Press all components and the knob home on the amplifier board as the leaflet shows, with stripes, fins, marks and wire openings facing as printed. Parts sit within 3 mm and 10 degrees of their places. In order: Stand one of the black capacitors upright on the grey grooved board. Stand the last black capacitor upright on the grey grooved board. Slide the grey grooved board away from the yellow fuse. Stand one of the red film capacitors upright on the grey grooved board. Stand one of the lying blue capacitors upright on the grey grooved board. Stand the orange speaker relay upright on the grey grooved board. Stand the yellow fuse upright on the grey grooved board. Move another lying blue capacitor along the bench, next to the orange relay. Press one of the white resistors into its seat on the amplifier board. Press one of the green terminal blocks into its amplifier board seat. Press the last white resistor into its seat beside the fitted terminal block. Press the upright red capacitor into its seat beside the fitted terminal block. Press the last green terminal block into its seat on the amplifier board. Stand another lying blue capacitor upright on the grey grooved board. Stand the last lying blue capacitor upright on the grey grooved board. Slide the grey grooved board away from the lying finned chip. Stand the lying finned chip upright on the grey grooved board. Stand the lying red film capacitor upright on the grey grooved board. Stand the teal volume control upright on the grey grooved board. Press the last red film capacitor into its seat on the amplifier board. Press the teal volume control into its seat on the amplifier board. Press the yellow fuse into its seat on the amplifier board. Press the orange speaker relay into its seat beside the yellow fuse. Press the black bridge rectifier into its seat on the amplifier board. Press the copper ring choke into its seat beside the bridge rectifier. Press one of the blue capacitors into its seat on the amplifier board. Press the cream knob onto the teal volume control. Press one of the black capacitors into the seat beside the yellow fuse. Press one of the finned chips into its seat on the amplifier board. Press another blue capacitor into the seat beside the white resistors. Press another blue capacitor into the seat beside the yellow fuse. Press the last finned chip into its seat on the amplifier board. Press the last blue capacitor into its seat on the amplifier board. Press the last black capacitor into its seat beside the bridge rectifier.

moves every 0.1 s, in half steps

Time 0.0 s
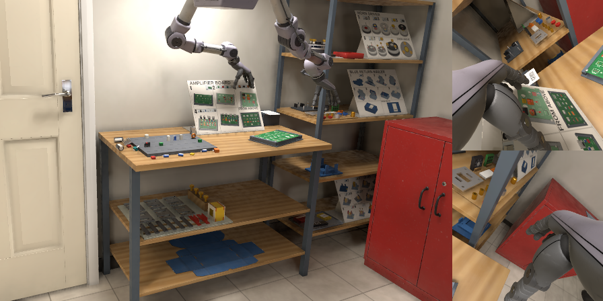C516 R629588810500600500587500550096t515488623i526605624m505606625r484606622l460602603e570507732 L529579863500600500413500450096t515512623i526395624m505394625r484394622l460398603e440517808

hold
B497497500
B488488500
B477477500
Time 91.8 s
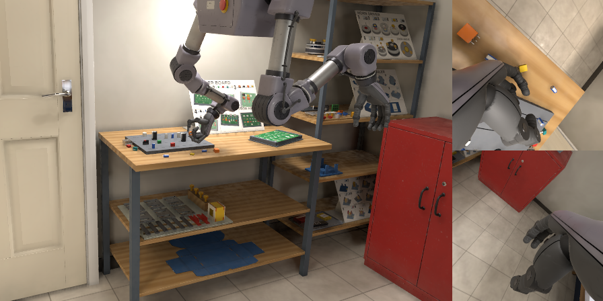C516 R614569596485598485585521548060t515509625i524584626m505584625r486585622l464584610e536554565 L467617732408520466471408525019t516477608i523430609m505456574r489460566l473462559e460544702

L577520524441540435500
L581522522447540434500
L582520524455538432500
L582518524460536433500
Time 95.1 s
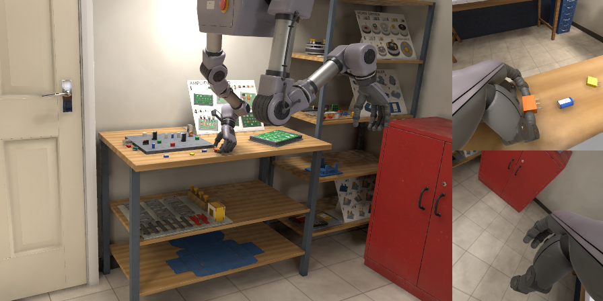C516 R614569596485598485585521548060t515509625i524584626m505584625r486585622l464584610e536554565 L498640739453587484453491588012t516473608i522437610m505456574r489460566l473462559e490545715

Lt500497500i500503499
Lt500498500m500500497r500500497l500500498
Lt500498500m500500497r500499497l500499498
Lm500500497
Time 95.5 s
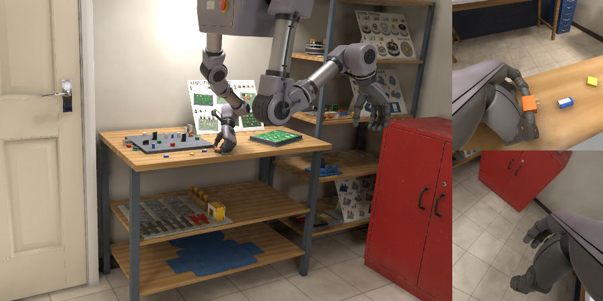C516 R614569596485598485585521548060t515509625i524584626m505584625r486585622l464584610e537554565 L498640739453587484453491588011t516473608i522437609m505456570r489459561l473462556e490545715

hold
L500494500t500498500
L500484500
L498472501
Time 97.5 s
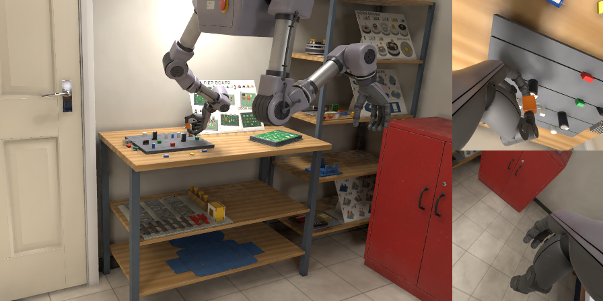C516 R615569596485598485585521548060t515509625i524584626m505584625r486585622l464584610e537554565 L460616764405530510468409473010t515472608i522438609m505456567r488459559l473461554e451540701

L501464544592500482500
L520466534588510471500
L536470525582518463500
L551480507568526455500
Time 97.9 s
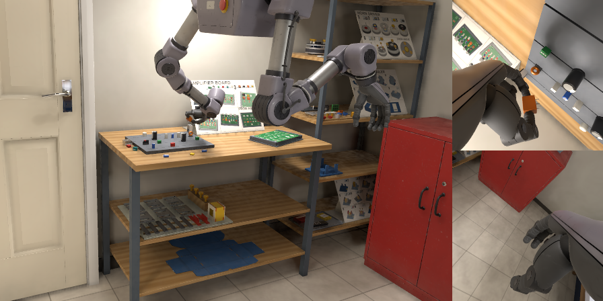C516 R614569596485598485585521548060t515509625i524584626m505584625r486585622l464584610e537554565 L463608774411532534455455423010t515472608i522438609m505456567r488459559l473461554e444538693

L562490491556534450500
L563500477540536453500
L561508466527534456500
L553516459515532463500
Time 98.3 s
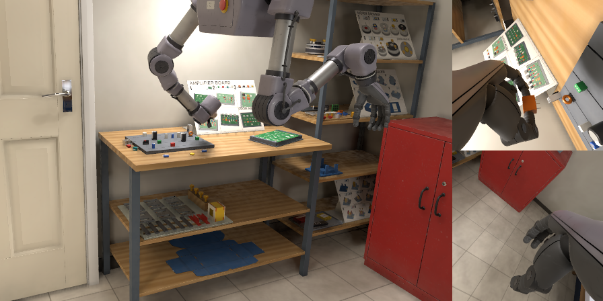C516 R614569596485598485585521548060t515509625i524584626m505584625r486585622l464584610e537554565 L475607772432541561432496427010t515472608i522438609m505456567r488459559l473461554e439537686

L541524459506528471500
L528536469501520478500
L518546480501512486500
L510544489500506493500
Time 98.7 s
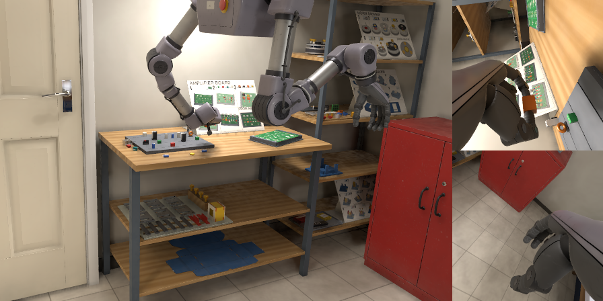C516 R614569596485598485585521548060t515509625i524584626m505584625r486585622l464584610e536554565 L484613766452549573422514439010t515472608i522438609m505456567r488459559l473461554e440538682

L503534493
L499518498
Lt501497499i500503499
Lm500500501
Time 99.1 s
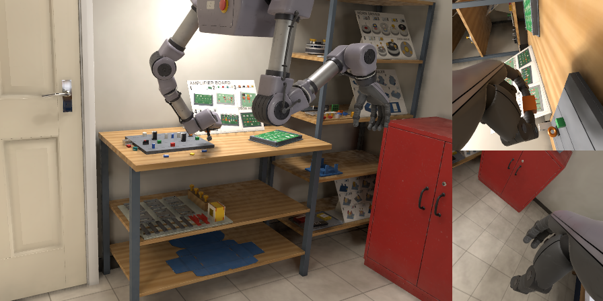C516 R614569596485598485585521548060t515509625i524584626m505584625r486585622l464584610e536554565 L485619765454549574421515441010t515472608i522438609m505456567r488459559l473461554e442540682

Lr500500501
L500504500l500500501
L501522502498500497500
L504538502498498492500
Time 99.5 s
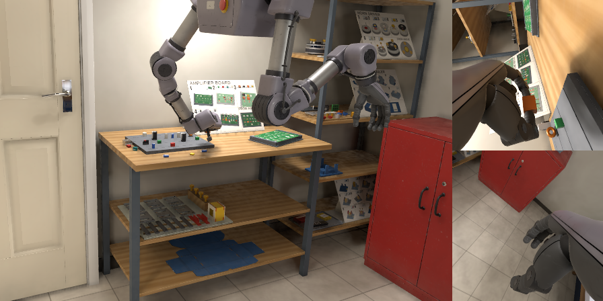C516 R614569596485598485585521548060t515509625i524584626m505584625r486585622l464584610e536554565 L485621765455550574421516441011t516472608i522438610m505456568r488459560l473461555e443540682

L503544501
L502540499
L500530500
L498520501
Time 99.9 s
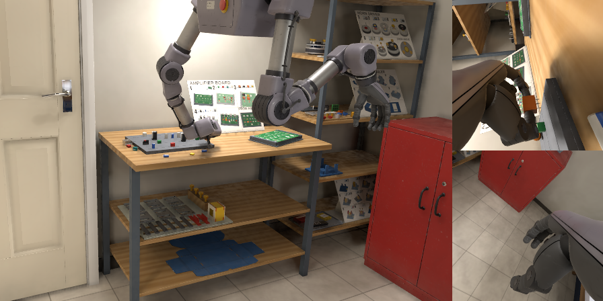C516 R614569596485598485585521548060t515509625i524584626m505584625r486585622l464584610e536554565 L485629765455551573422518440011t516472608i522438610m505456568r488459560l473461555e450544683

L498512501
L500508500
hold
L500504500
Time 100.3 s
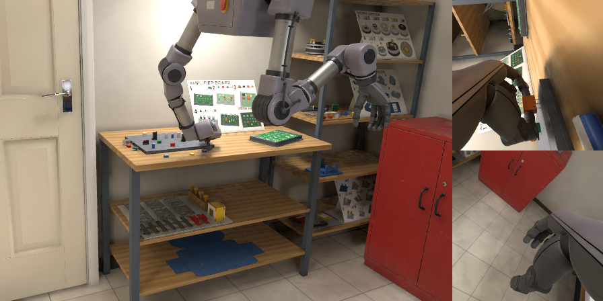C516 R614569596485598485585521548060t515509625i524584626m505584625r486585622l464584610e536554565 L485631765455552573422517440011t516472608i522438610m505456568r488459560l473461555e451545684

hold
L500504500
hold
hold
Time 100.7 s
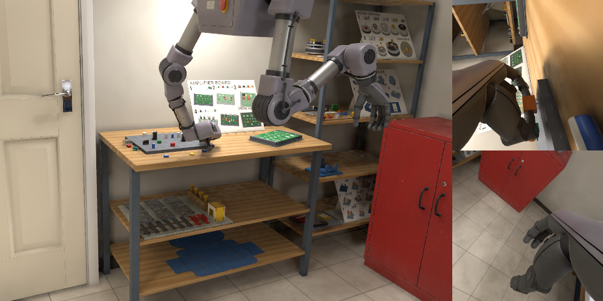C516 R614569596485598485585521548060t515509625i524584626m505584625r486585622l464584610e536554565 L485632765455552573422518440011t516472608i522438610m505456568r488459560l473461555e452545684

hold
L500504500
L500506500
L500506500
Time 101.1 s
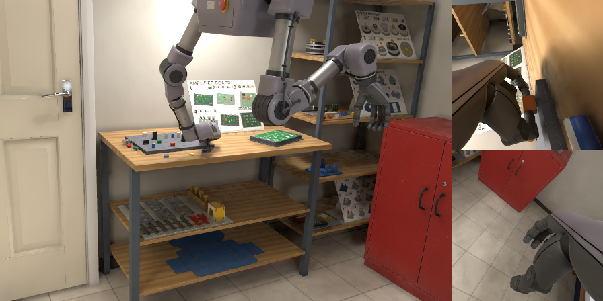C516 R615569596485598485585521548060t515509625i524584626m505584625r486585622l464584610e536554565 L485633765455552573422517440011t516472608i522438610m505456568r488459560l473461555e452545684

L500506500
hold
Lt500498499i500502499
Lt500499500i500501500
Lt501500500i500499500
Lt500501500
Li500499500
Lt500502500i500499500
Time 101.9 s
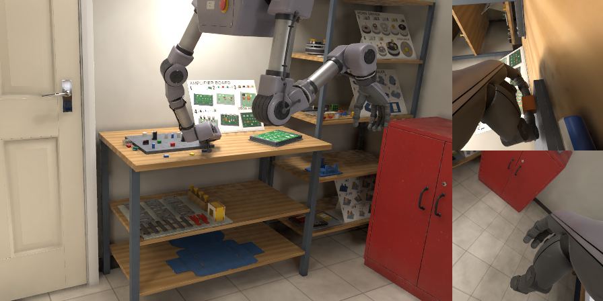C516 R614569596485598485585521548060t515509625i524584626m505584625r486585622l464584610e536554565 L485633765455552573422517440012t515473608i522436610m505456568r488459560l473461555e453546684

Lt500504500i500497500
Lt501506500i501493500m500500502r500501502l500500501
Lt500503500m500501504r500501504l500501503
Lm500501505r500501504l500501503
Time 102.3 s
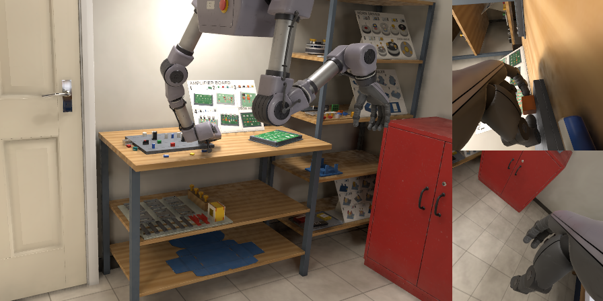C516 R614569596485598485585521548060t515509625i524584626m505584625r486585622l464584610e536554565 L485633765455552573422517440021t516479608i523430610m505456570r489460562l473462556e453546684

Li500499500r500500503l500501503
Lm500500503r500500502
hold
hold
L501484495
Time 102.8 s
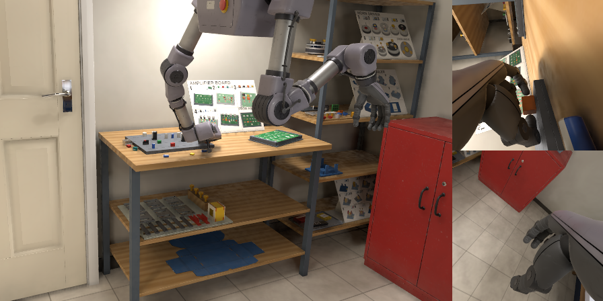C516 R614569596485598485585521548060t515509625i524584626m505584625r486585622l464584610e536554565 L485633765455552573422517440020t515478608i523429610m505457574r489460566l473463559e453546684

L503466489t500498500i500502500
L502446485t500499500i500501499
L505432485t501497500i500504499m500500498r500500499l500500499
L504434491t500498500i500502500m500499500r500500501l500500501
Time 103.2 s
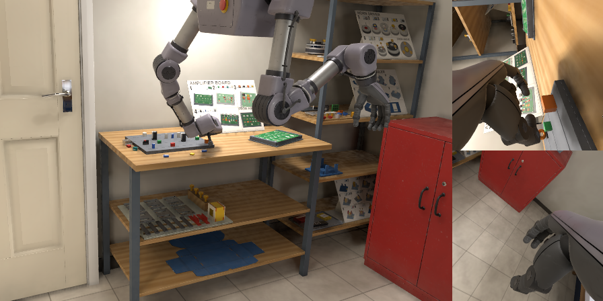C516 R614569596485598485585521548060t515509625i524584626m505584625r486585622l464584610e537554565 L486623762455552573422517440018t516477608i523431609m505457574r489460566l473463559e445541681

L499446498t500499500i500501500m500499500r500501500l500500501
L491444508502496508500t500498499i500502499m500500498r500500498l500499498
L480440514501492518500t500499500i500500501m500501501r500500501l500499500
L472454519499488526500i500502500m500501500r500499500l500501500
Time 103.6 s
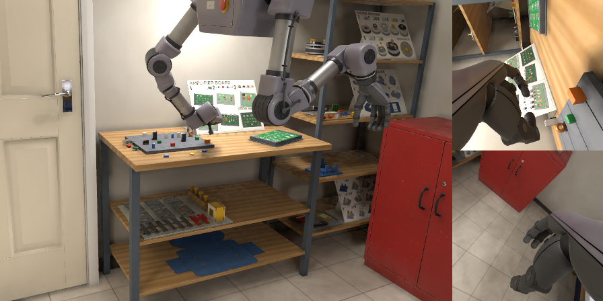C516 R615569596485598485585521548060t515509625i524584626m505584625r486585622l464584610e537554565 L484611763451550572423513438014t516474608i523433609m505456573r489460565l473462558e438536680

L461474521497484534500i500499501m500500502r500500501l500501502
L453492519491482543500
L448500515483480550500
L441508507471480557500
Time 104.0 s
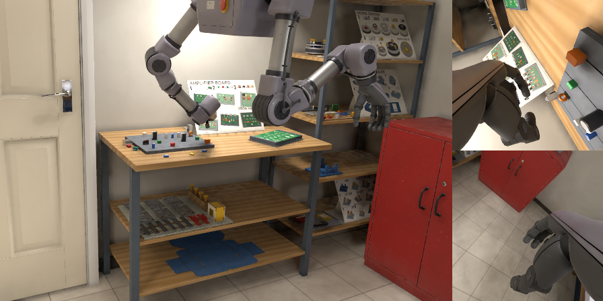C516 R615569596485598485585521548060t515509625i524584626m505584625r486585622l464584610e537554565 L475607766433539563429491430015t516474608i523433610m505456574r489460566l473463560e438536682

L441514495459482560500
L443520483445486563500
L451526473434492560500
L462530464427500553500
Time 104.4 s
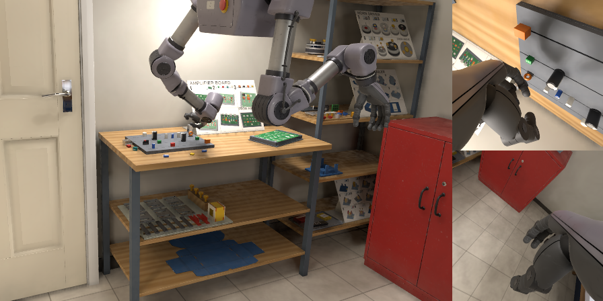C516 R614569596485598485585521548060t515509625i524584626m505584625r486585622l464584610e536554565 L461611763412522543454435439015t516474608i523432610m505456575r489460566l473463560e442539685

L474532457420508545500
L486532453415514537500
L497530448413520526500
L508530447412526517500
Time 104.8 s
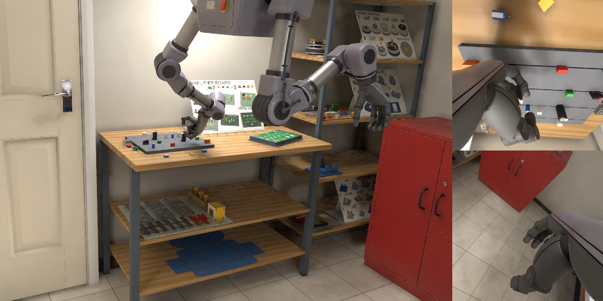C516 R615569596485598485585521548060t515509625i524584626m505584625r486585622l464584610e536554565 L458617753411523539473404494015t516474608i523432610m505456575r489460566l473463560e446541688

L514530445413530510500
L523528445412534501500
L530524445413536494500
L536520446417538486500
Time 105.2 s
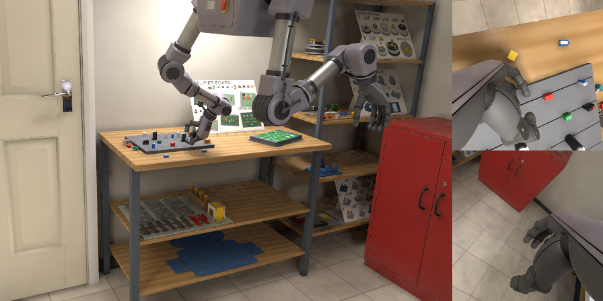C516 R614569596485598485585521548060t515509625i524584626m505584625r486585622l464584610e536554565 L462624741420546539481419556015t516474608i523432610m505456575r489460566l473463560e450543690

L542518445419540481500
L541514448427538478500
L540510453436534475500
L536506460446528476500
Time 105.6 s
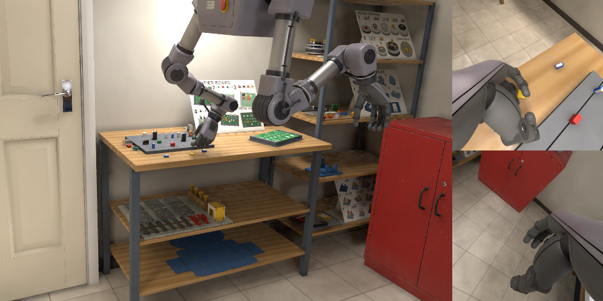C516 R615569596485598485585521548060t515509625i524584626m505584625r486585622l464584610e536554565 L470627731438572530492456590015t516474608i523432610m505456575r489460566l473463560e453544692

L535506465453526477500
L529510471463520480500
L523514477471516482500
L515516486481510488500
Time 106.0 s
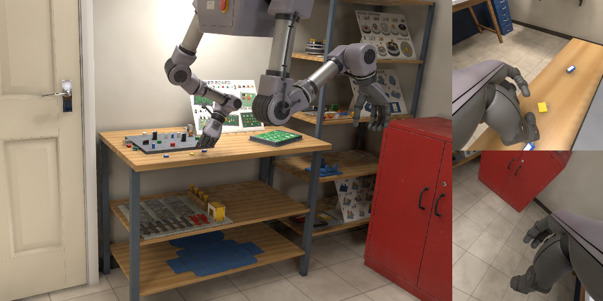C516 R614569596485598485585521548060t515509625i524584626m505584625r486585622l464584610e536554565 L479630723457589513506489599015t516474608i523432610m505456575r489460566l473463560e456545693

L506516494
L501512497
hold
hold
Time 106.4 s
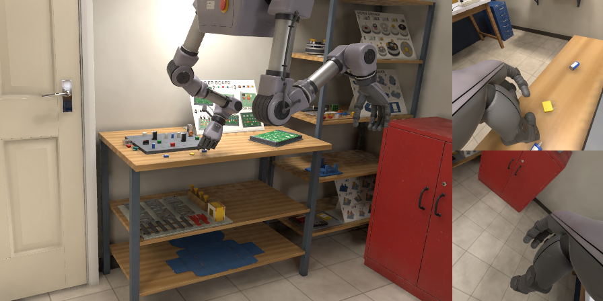C516 R614569596485598485585521548060t515509625i524584626m505584625r486585622l464584610e536554565 L479633722459591510507492599015t516474608i523432610m505456575r489460566l473463560e458546693

hold
L478512502
L458524504
L455530503
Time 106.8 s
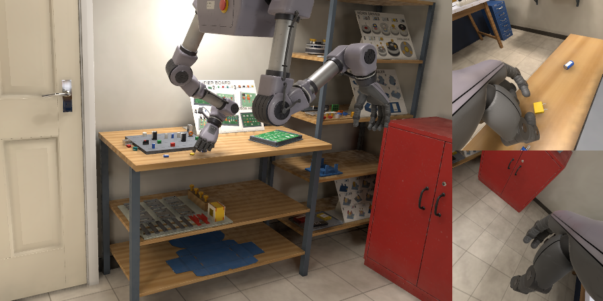C516 R614569596485598485585521548060t515509625i524584626m505584625r486585622l464584610e537554565 L474636723459590510507492599015t516474608i523432610m505456575r489460566l473463560e457546693

L474528504
L491524501
L497518499
L500512500
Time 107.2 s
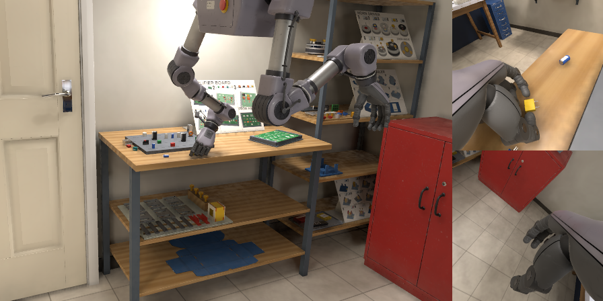C516 R615569596485598485585521548060t515509625i524584626m505584625r486585622l464584610e536554565 L472640723459591510507492599015t516474608i523433609m505456575r489460566l473463560e459547693

L500506500
hold
Lt500499501i500501501
Lt500496501i500504501
hold
Li499504500
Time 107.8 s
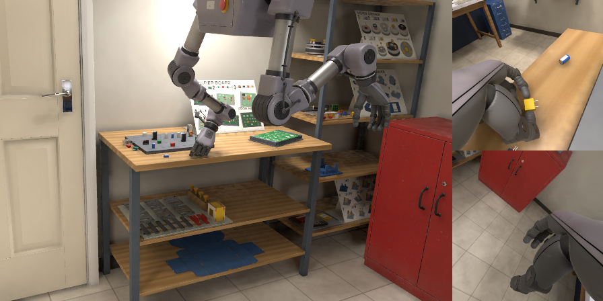C516 R614569596485598485585521548060t515509625i524584626m505584625r486585622l464584610e536554565 L472640723459591510507492599011t516472608i522435609m505456575r489460566l473463560e459547693

Lt499498500i499504500
Li500504500
Lt499498501i500504501
Lt499502501i500499501
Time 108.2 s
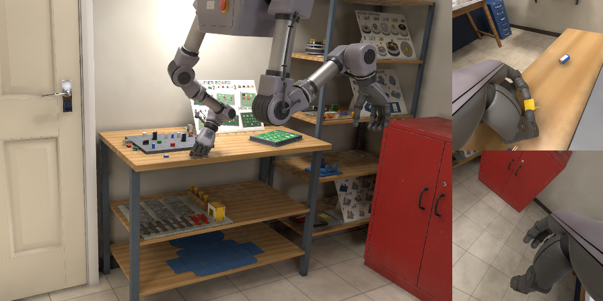C516 R614569596485598485585521548060t515509625i524584626m505584625r486585622l464584610e536554565 L472640723459591510507492599008t516471608i522439609m505456575r489460566l473463560e459547693

Lt499499500i500501500m500500499r500500499l500500499
Li500501499m500500497r500500497l500500497
Lt500497499i500503499
Lm500500497r500500497l500500497
Lm500500497r500500497l500500498
hold
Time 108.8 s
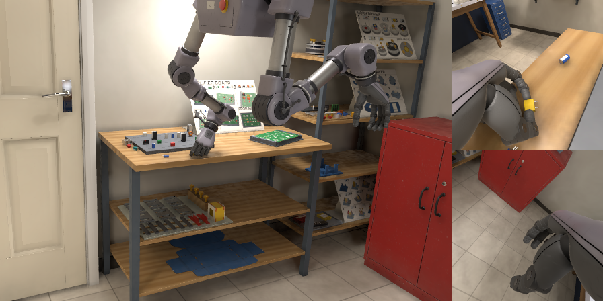C516 R614569596485598485585521548060t515509625i524584626m505584625r486585622l464584610e537554565 L472640723459591510507492599007t516470607i522440608m505456570r489460562l473463556e459547693

Lm500500497r500499498l500499498
hold
L500496500
L500486500m500500498r500499499l500499499
L500472500t500497500i500502500
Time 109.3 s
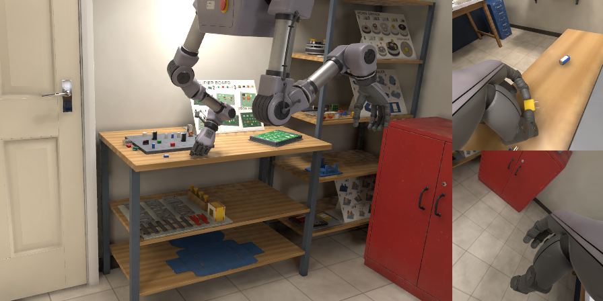C516 R615569596485598485585521548060t515509625i524584626m505584625r486585622l464584610e537554565 L472639723459591510507492599007t516470607i522440609m505456567r488459559l473462554e458546693

L498460501t500498500m500499500
L491452508509496507500m500500501r500500501l500500501
L479452515517488513500
L470468520527482519500t500497499i500503499r500501501
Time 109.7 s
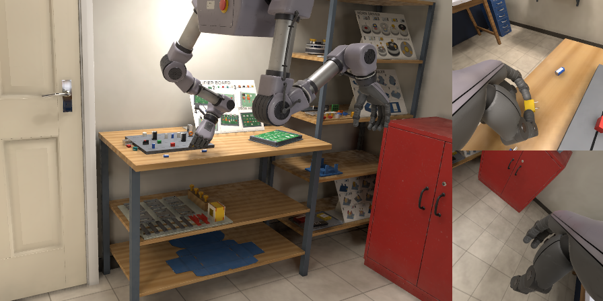C516 R615569596485598485585521548060t515509625i524584626m505584625r486585622l464584610e537554565 L470630724454588514504486599007t516470608i522440609m505456567r488458560l473461554e450542694

L464486526535480523500
L460494531543476526500
L456492536551472528500
L449488544561468529500m500500501
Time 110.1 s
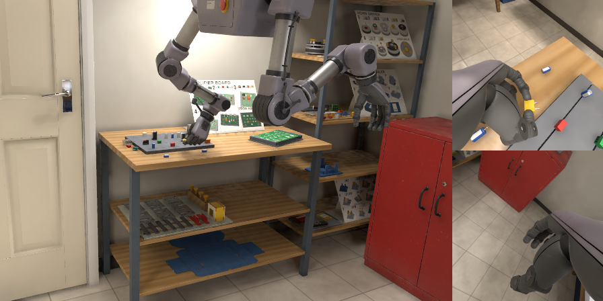C516 R615569596485598485585521548060t515509625i524584626m505584625r486585622l464584610e537554565 L462627730438574527494462592007t515470608i522440609m505456567r488459560l473461554e446540693

L448484545567466527500
L447480548577464524500
L451476550582464521500
L457474549587466513500
